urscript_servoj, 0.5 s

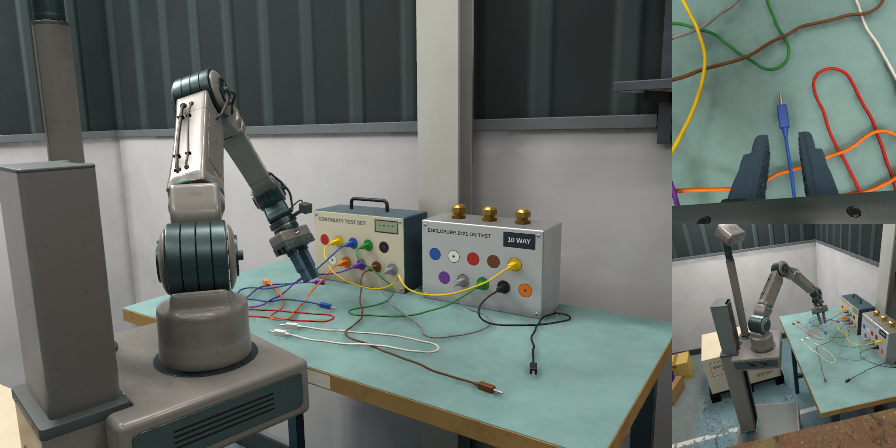R joints -61 43 -23 97 -15 55 123, 479 273 79, 16 -47 -86, -95 -32 0, 24. Torso joints 573. Base. Camera -335 -818 450, 63 76 -18, 77 -64 -4
servoj([-1.0640, 0.7462, -0.3970, 1.7007, -0.2609, 0.9681, 2.1538])
rq_move(200)
set_torso([0.573])
set_base([0.000, 0.000, 0.0000])

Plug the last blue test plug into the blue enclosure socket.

servoj([-1.0390, 0.7995, -0.3989, 1.7569, -0.2814, 0.8394, 2.1413])
set_base([0.000, 0.000, -0.0002])
